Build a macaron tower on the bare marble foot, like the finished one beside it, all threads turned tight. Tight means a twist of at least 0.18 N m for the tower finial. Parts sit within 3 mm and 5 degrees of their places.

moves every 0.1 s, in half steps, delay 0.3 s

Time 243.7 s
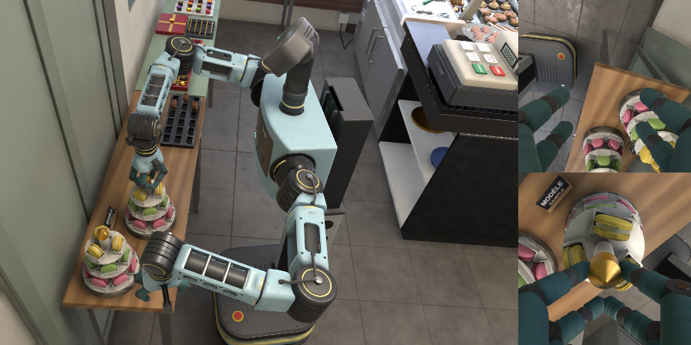C546 R449752469501600500573499568019t518482630i519518630m481505627r481494627e464689544 L473743381494598520404500472063t519540631i519460631m481460631r481540631e551701360

R498496500500540500500i501469484
R500496502500530500500i501469484
R500496502500522500500i501469484m500482489
R500496502500518500500i501470484r500518489
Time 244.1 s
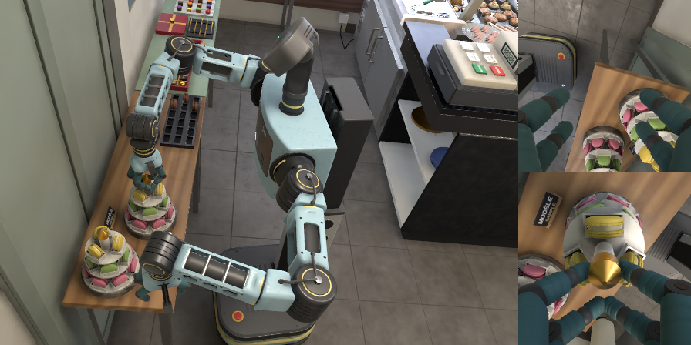C546 R449752469501600500588499547019t518482630i519518630m481505627r481494627e464689543 L473743381494598520404500472063t519540631i519460631m481460631r481540631e552701360

R500496502500518502500
R500496502500518502500
R500496502500518502500
R500496502500516500500t500520492i501470485r500518490
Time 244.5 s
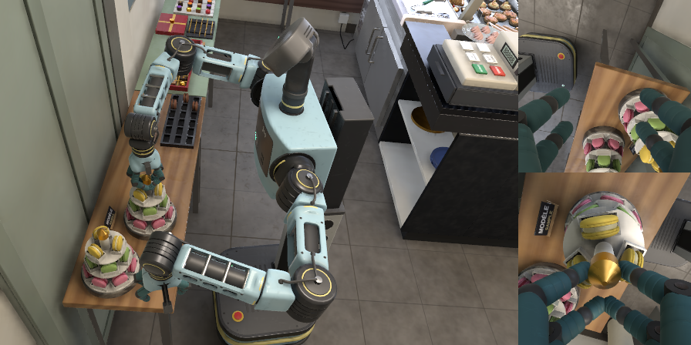C546 R448752468501600500593499536019t518482630i519518630m481505627r481494627e464689543 L473743381494598520404500472063t519540631i519460631m481460631r481540631e552701360

R502496502500516500500i501470485
R500496502500518500500i501470485e502492494
R500496502500518500500
R500496502500520500500t501520492i501471485m500483490r500517490
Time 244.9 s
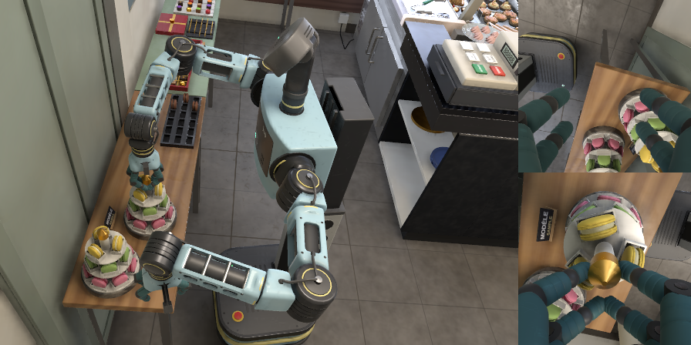C546 R448752468501600500596499528019t517482631i519518630m481505627r481494627e464689543 L473743381494598520404500472063t519540631i519460631m481460631r481540631e552701360

R500496502500528500500i501471485
R498496502500538500500i501471485m500484490
R496496502500546500500i501472485
R496496502500548500500t501519492i501472485
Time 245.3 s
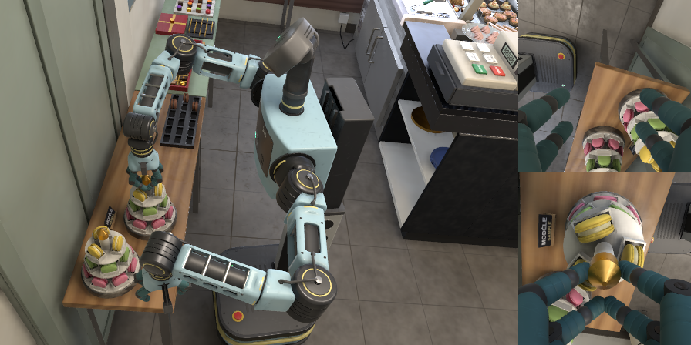C546 R447752468501600500598499517020t517482631i519518630m481505627r481494627e465687543 L473743381494598520404500472063t519540631i519460631m481460631r481540631e551701360

R496498502502540500500
R498498502502530500500
R500498502502522500500
R504498502498494500500
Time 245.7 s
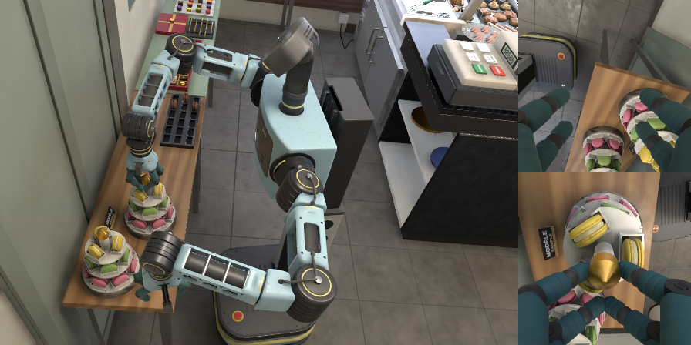C546 R446752468501600500600499493020t517482631i519518630m481505627r481494627e465687542 L473743381494598520404500472063t519540631i519460631m481460631r481540631e552701360

R504498502
hold
R504498502500496500500
hold
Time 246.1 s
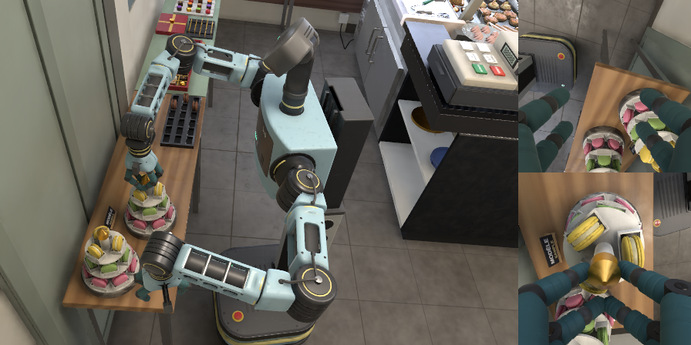C546 R446752468501600499600499491020t517482631i519518630m481505627r481494627e465687542 L473743381494598520404500472063t519540631i519460631m481460631r481540631e551701360

R502498502502504500500
R500498502502514502500
R500498502502518502500
R500498502500516502500
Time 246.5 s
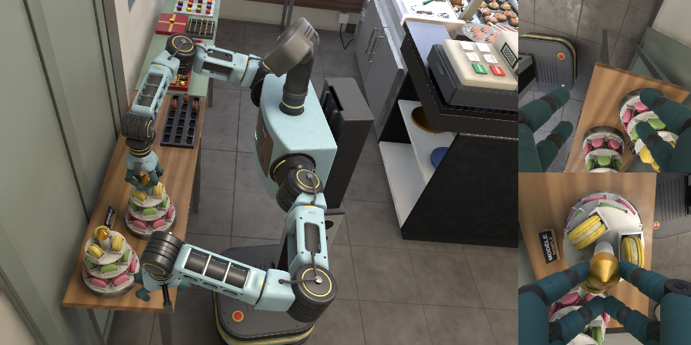C546 R446752468501600500600499492020t518482631i519518630m481505627r481494627e465687542 L473743381494598520404500472063t519540631i519460631m481460631r481540631e551701360

hold
hold
hold
hold
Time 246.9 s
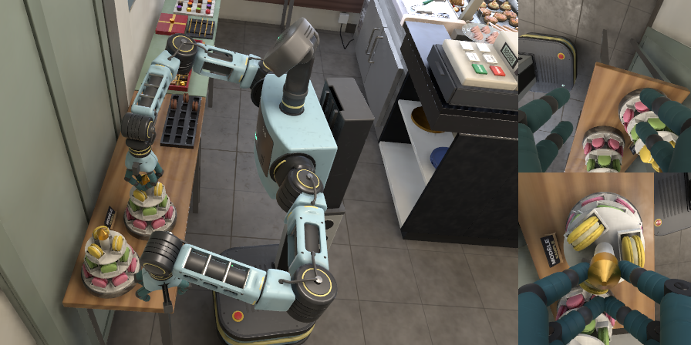C546 R446752468500600500599500485020t517482631i519518630m481505627r481494627e465687542 L473743381494598520404500472063t519540631i519460631m481460631r481540631e551701360

hold
hold
R502496502
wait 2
Rt501511496i499483493m500491495r500510495
R502494502t500501500i500498500m500499500r500501500
Rt500498500i500502500m500502500r500498500
R502490502t500496500i500504500m500504500r500496500
R502474502t500491499i500509499m500514501r500487501
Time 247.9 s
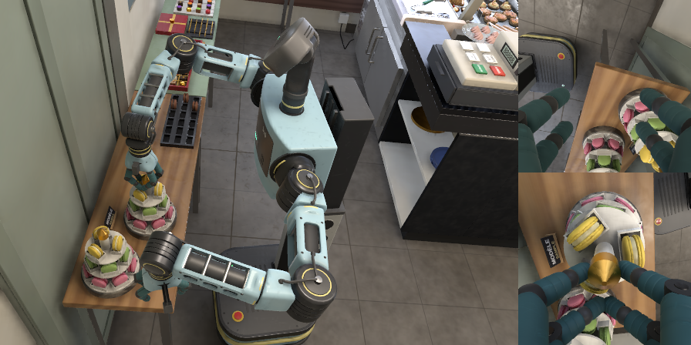C546 R446752468500600500599500485021t517481631i519519631m481506627r481494627e465687542 L473743381494598520404500472063t519540631i519460631m481460631r481540631e551701360

R504454506t501489500i500511500m500517503r500483503
R503438516t501494500i500507500m500516503r500484503
R505434533i500502500m500511502r500489502
R507444567t501501500m500507501r500493501
